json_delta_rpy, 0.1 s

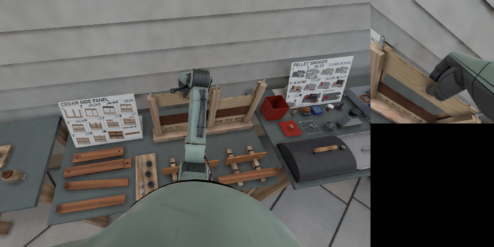R 735 138 1048, 11 7 -99, 91 39 13, 4, tips 19 43 148, 27 66 150, 5 66 150, -16 65 145. Base. Head 10 55. Camera 101 13 1695, 57 11 -81, 18 -98 0

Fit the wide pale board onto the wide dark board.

{"arm": {"position": {"x": 0.0, "y": -0.5, "z": -21.3}, "grip": 0.00}}
